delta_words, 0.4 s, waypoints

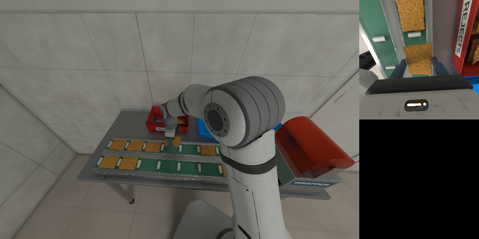R -43 566 423, 1 100 0, 10 0 99, 69. Base. Head 29 44. Camera 686, 0 69 72, 100 0 0

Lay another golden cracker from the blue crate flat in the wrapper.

R left 107 down 14 near 95 ccw 2 close 2 B500500500
